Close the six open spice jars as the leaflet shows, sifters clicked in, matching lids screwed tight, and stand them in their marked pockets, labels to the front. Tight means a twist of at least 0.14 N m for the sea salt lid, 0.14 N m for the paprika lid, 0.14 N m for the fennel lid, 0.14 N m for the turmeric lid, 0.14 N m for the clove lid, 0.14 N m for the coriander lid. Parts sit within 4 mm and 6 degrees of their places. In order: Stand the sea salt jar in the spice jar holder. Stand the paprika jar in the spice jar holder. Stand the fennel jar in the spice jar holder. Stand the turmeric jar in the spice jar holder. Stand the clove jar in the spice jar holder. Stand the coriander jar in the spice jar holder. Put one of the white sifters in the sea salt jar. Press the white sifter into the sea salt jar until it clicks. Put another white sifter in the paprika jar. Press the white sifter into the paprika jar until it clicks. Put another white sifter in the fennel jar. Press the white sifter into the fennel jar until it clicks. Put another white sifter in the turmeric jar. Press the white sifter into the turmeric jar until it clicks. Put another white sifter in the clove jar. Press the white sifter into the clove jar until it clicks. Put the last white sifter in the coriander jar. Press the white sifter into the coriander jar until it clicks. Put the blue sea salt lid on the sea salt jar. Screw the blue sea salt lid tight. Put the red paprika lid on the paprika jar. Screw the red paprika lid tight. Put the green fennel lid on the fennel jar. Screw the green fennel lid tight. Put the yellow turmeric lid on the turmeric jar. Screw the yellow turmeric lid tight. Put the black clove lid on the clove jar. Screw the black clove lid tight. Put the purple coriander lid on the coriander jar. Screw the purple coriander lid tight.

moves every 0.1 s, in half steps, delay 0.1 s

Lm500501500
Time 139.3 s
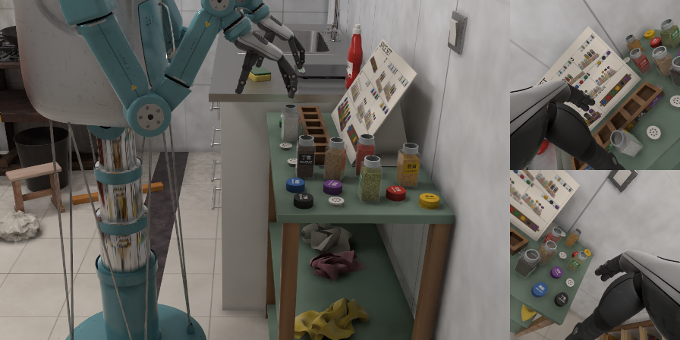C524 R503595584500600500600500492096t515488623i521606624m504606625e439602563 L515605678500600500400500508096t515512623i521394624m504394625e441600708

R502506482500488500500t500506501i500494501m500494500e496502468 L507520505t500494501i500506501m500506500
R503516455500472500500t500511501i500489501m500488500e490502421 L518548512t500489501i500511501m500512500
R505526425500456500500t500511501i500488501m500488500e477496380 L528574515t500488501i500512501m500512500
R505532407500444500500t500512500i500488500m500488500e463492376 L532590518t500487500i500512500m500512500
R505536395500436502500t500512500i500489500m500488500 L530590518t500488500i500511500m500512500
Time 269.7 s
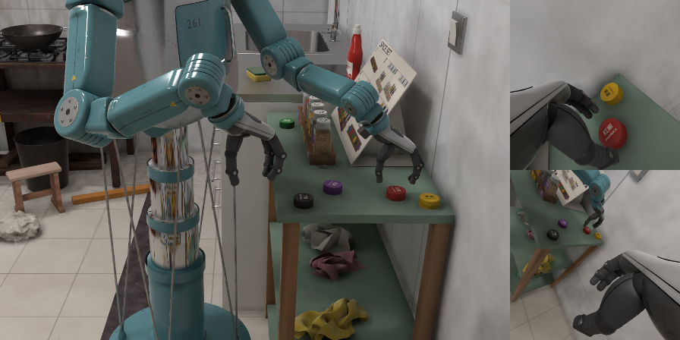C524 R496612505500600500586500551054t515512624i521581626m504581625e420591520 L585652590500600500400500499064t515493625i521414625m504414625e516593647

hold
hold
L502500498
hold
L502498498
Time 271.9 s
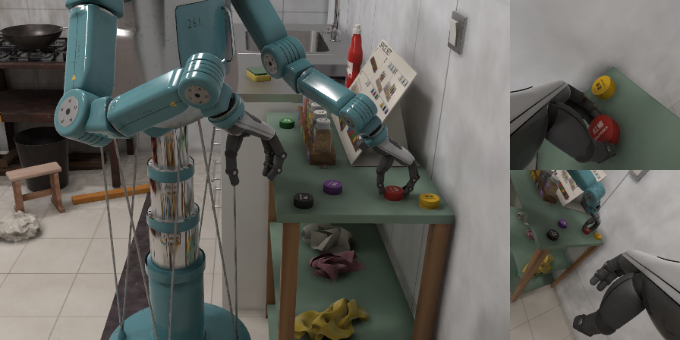C524 R496612505500600500586500551054t515512624i521581626m504581625e420591520 L585659589500600500400500499042t515484625i521427625m504427625e517592645

L478438537500498500500t501482497i500513497m500507498e491532558
L458440570500494502500e465548579
L447446595500492502500
L443448608502490500500
L441454614502488500500
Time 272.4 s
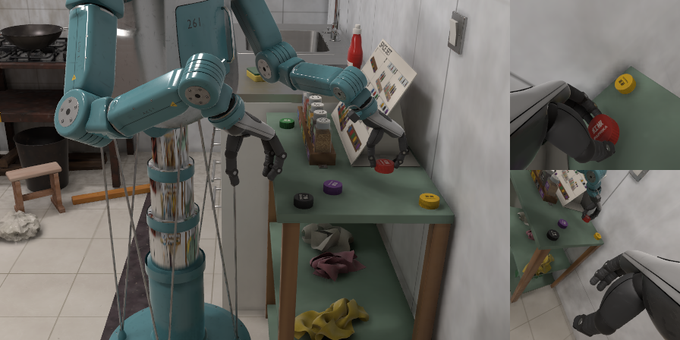C524 R496612505500600500586500551054t515512624i521581626m504581625e420591520 L578644602500600499400500496039t515483624i522428625m504428625e511600662

L442458618502486502500
L448462623502484502500
L457464626502484502500
L465470629502484502500e460490600
L472474632502482502500e458480600
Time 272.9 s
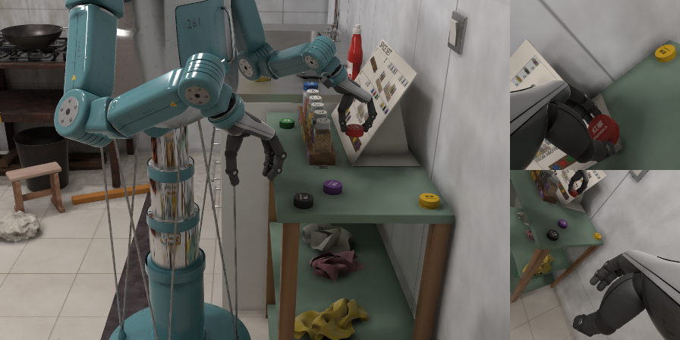C524 R496612505500600500586500551054t515512624i521581626m504581625e420591520 L564633633501600499401500484039t515483624i522428625m504428625e498604687

L474478636502480500500e451474597
L476480636500480500500
L476482634500480502500
L476484634502482502500
L476488634502482500500
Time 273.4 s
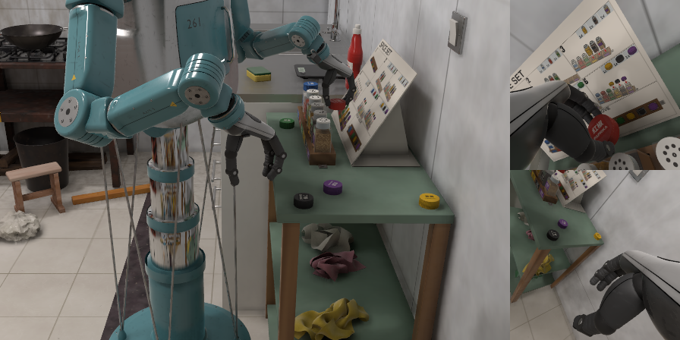C524 R496612505500600500586500551054t515512624i521581626m504581625e420591520 L556627668500600499405500467039t515483624i522428625m504428625e484597713

L472490634502482500500
L467494631502484500500
L463500623502486500500e412444535
L466514605502488500500e426454519
L473526580502490500500e444470505
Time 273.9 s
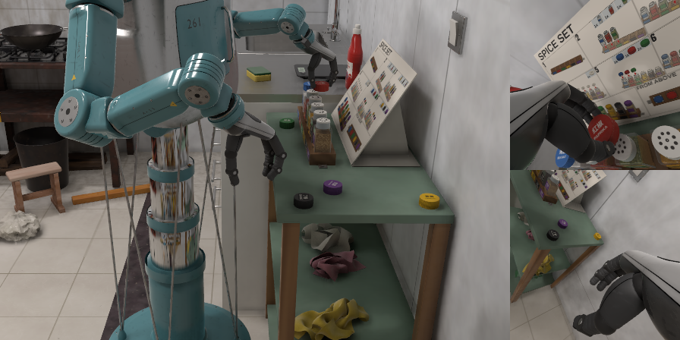C524 R496612505500600500586500551054t515512624i521581626m504581625e420591520 L548625703500600499411500454039t515483624i522428625m504428625e461583727

L483522546502492500500e468486498
L494510517
hold
hold
Lt502482497i498512498
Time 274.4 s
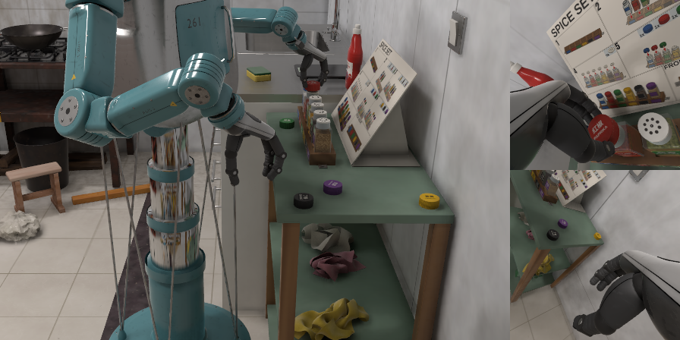C524 R496612505500600500586500551054t515512624i521581626m504581625e420591520 L544628714500600500414500449039t515483624i522428625m504428625e453578728

L502502500
L504504500498500500500
L504506498
L502508498
L500512500
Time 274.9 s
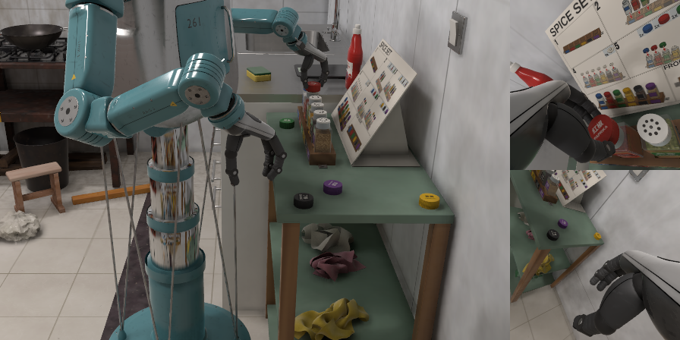C524 R496612505500600500586500551054t515512624i521581626m504581625e420591520 L544629714500600500414500449040t516483624i520428626m504428625e454579727

L498512500
L498512500
L500512500
L500512500
L500508500
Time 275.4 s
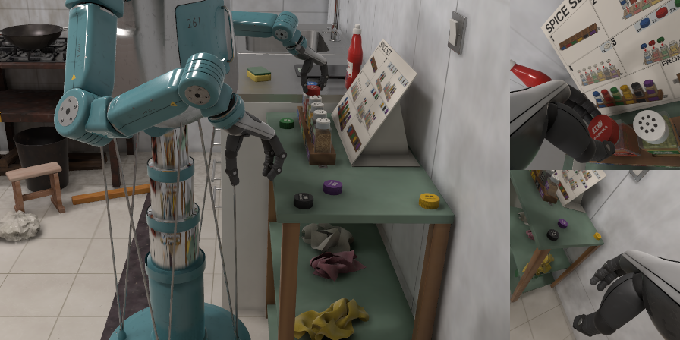C524 R496612505500600500586500551054t515512624i521581626m504581625e420591520 L544632714500600500414500449040t516483624i520428626m504428625e454580726

hold
hold
L500506500500528500500
L500506498500558500500e486454532
L498506498498584502500e488448534
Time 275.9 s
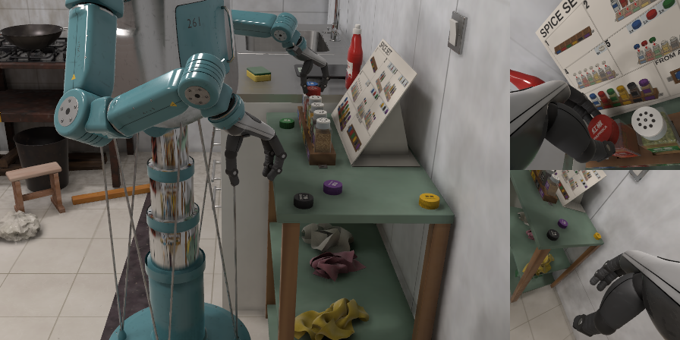C524 R496612505500600500586500551054t515512624i521581626m504581625e420591520 L544633714500600500408500461039t516483624i520428625m504429625e453578728

L498506498498598502500e505436544
L498506498500592500500e532414561
L498506498500578500500e545420555
L498506500500572502500e544454533
L498506500500574502500e536490514
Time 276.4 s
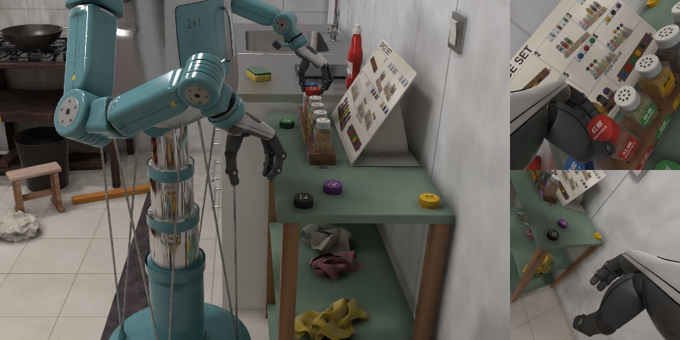C524 R496612505500600500586500551054t515512624i521581626m504581625e420591520 L544633713500600500405500531039t516483624i520428625m504429625e457560740

L498506500500578500500t500482496i500512497m501506499e532524498
L498506498498584500500e535550486
L496506497498596502500e554560481
L496506497500608502500e582536494
L496504498500614502500
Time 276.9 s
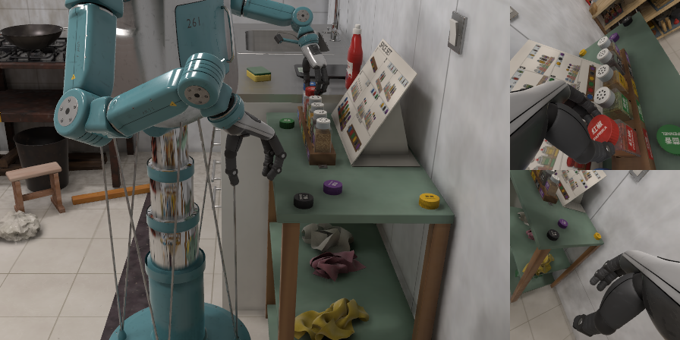C524 R496612505500600500586500551054t515512624i521581626m504581625e420591520 L544633713500600500460500592039t515483624i520429625m504429625e467566740

L496504500500614502500
L496506500500614502500
L496504500502616502500
L496504502502616502500e604450493
L497504504500614502500
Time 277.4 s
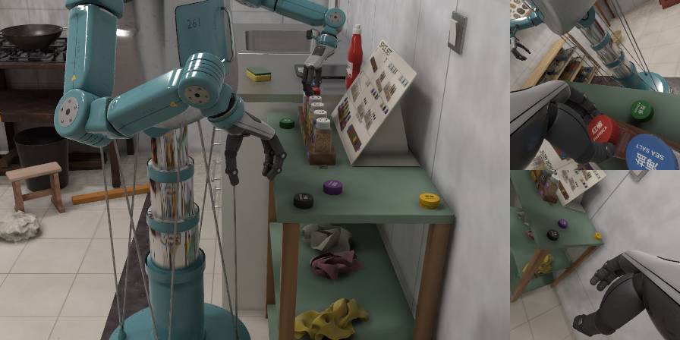C524 R496612505500600500586500551054t515512624i521581626m504581625e420591520 L543633713501600501560499580040t515484624i521429625m504429625e494563741

L497504504500614502500
L497504504502614500500
L498504504502612500500
L498504504500606502500
L500504502500590502500
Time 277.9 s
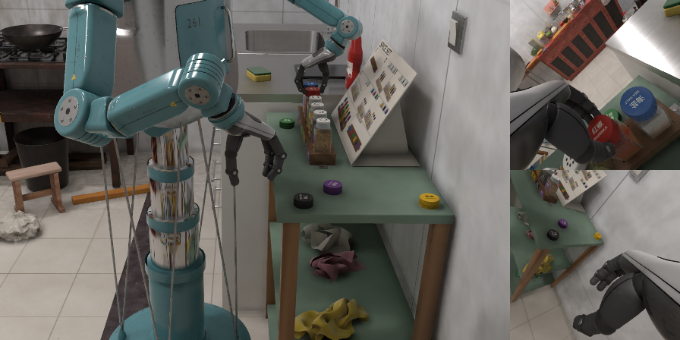C524 R496612505500600500586500551054t515512624i521581626m504581625e420591520 L543634714501600501600499491039t515484624i521429625m504429625e512554737

L500504502500570500500
L498504500500540500500
L498504500
hold
hold
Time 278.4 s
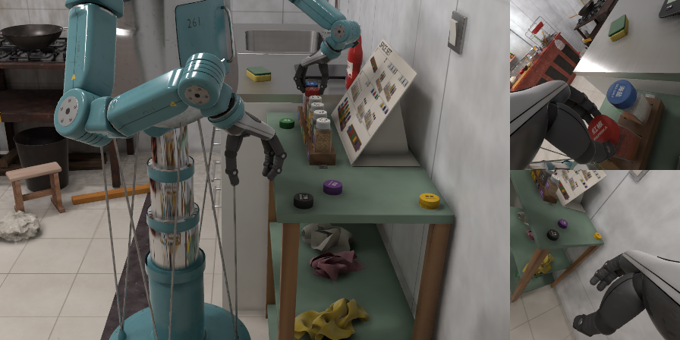C524 R496612505500600500586500551054t515512624i521581626m504581625e420591520 L543634714501600501587500451039t515484624i521429625m504429625e515553736

L498500500t501485498i500508498m501503499
Lt500495500i500503500m500501500
L500500500t500501500i500499500m500499500
L500500500500496500500t500501500
L500500500500472500500t500501500i500498500m500498500
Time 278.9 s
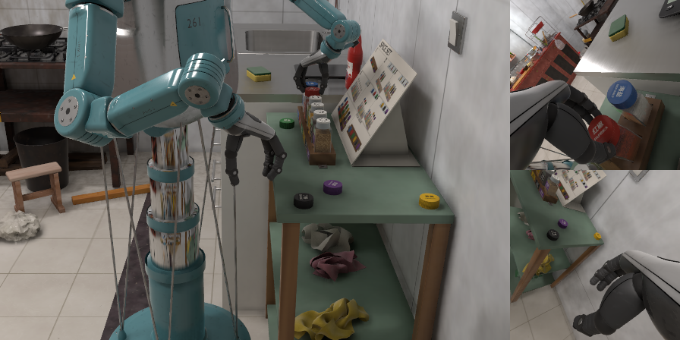C524 R496612505500600500586500551054t515512624i521581626m504581625e420591520 L543633714500600500587500451043t515486624i521427625m504428625e515552736

L498500498500444500500t500502500i500498500m500498500
L498502498500418500500t500503500i500496500m500496500
L500502498500400500500t500503500m500497500e479502511
L500500496500390500500i500498500
L502500496500386500500t500499500i500498500m500497500
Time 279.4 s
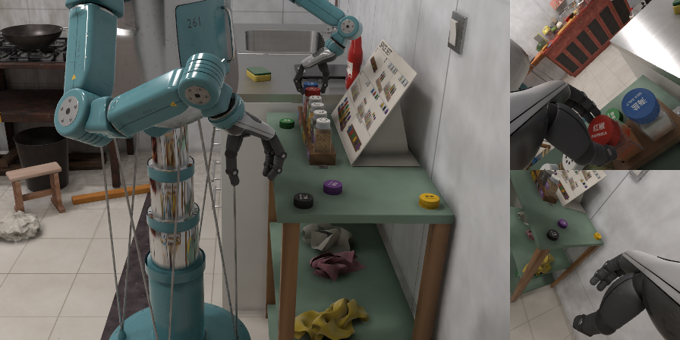C524 R496612505500600500586500551054t515512624i521581626m504581625e420591520 L543634714500600501599500516050t515489624i521423625m504424625e513553737

L502500498500386498500t500497500i500498500m500497500
L502500498500386498500
L502500500498386500500
L502500500498386500500t500498500m500499500
L502500500500386500500e386546494
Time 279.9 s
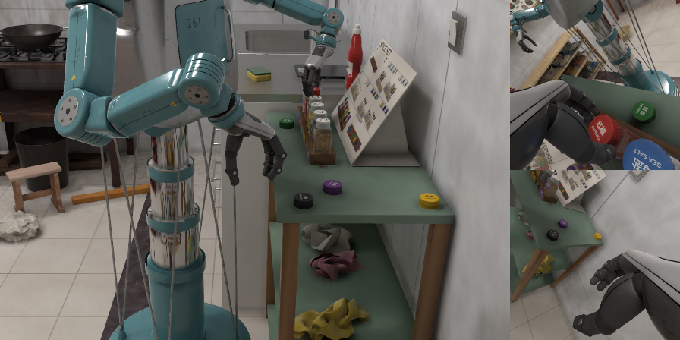C524 R496612505500600500586500551054t515512624i521581626m504581625e420591520 L543634713500600500534500594051t515487624i521421625m504421625e493560742

L502500500500386500500
L504500500500386500500e385556464
L502500500500386500500
L504500500500386498500e401542451
L502500500500386498500
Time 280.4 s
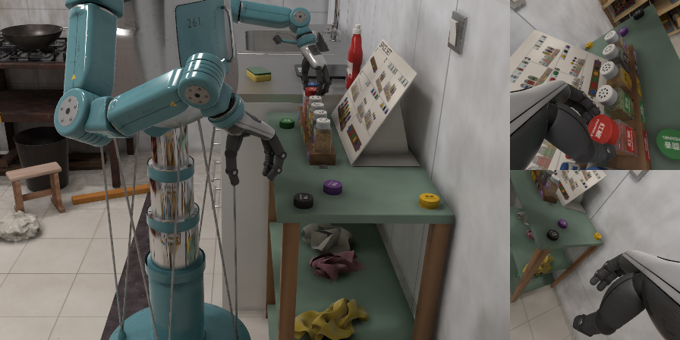C524 R496612505500600500586500551054t515512624i521581626m504581625e420591520 L544634713499600500434499575050t515486624i521421625m504421625e464572736

L502500498500386498500e430564418
L502500498500386500500
L502500500500388500500e477572406
L502500500500392500500e501546439
L502500500502410500500e516528470
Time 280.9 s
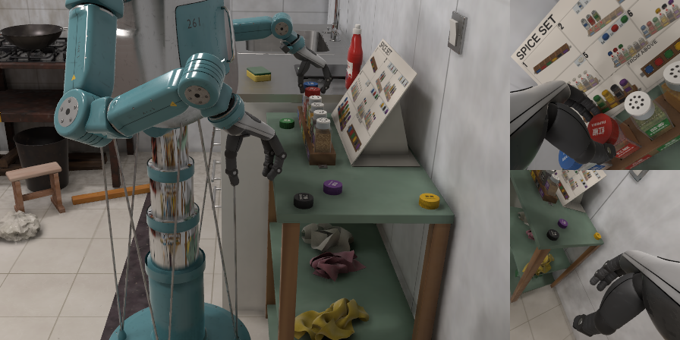C524 R496612505500600500586500551054t515512624i521581626m504581625e420591520 L544634714500600499400499491050t515486624i521421625m504421625e448588715

L502500500502430500500e525518489
L502500498502460500500
L502500498e508504503
hold
hold
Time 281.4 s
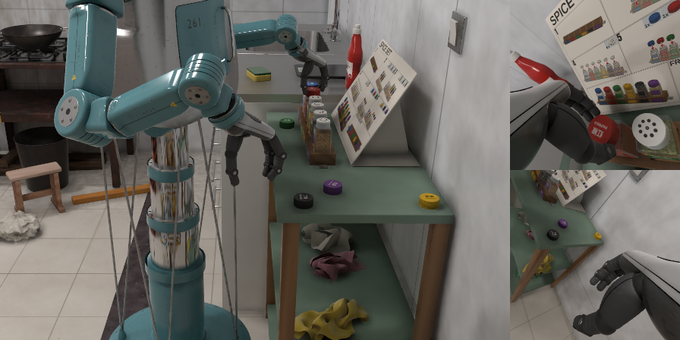C524 R496612505500600500586500551054t515512624i521581626m504581625e420591520 L544633714501600500419500442050t515486624i521421625m504421625e451592710

Lt500497500i500503500m500503500
L502502500t500495500i500505500m500505500
Lt500495500
Lt500501500i500505500m500505500
Li500499500m500505500
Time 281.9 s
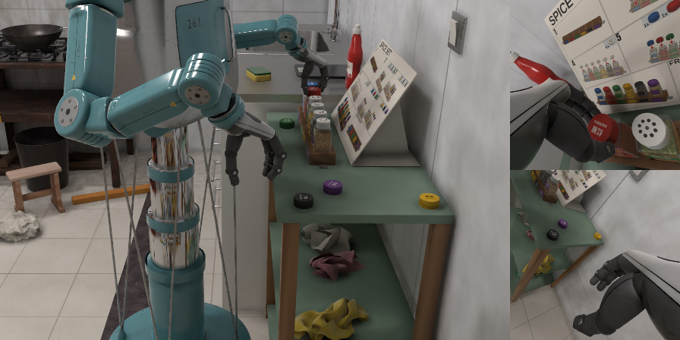C524 R496612505500600500586500551054t515512624i521581626m504581625e420591520 L544634714500600500419500442043t515483624i521425625m504425625e452592711

L500500500500504500500m500505500
L500500498500526500500m500505500
L500500498500554500500t501492499i500505499m500500499
L500502500500580500500t501485498i500509499m500502499
L500502498498594500500t501480496i500512498m500504498e501404593
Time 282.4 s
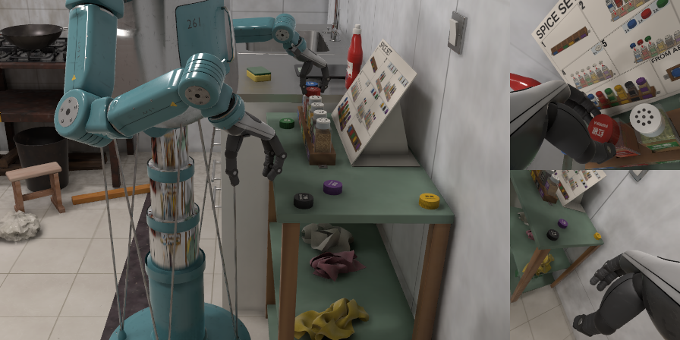C524 R496612505500600500586500551054t515512624i521581626m504581625e420591520 L544634714500600500406500466041t516484624i521426625m504429625e450587717

L500500496498600500500t500483497e520408582
L500500496498600500500t500483497i499512498m501507499e549394587
L500500498500592500500e570394580
L500502502500584500500e562442545
L500502500500584500500e543510507
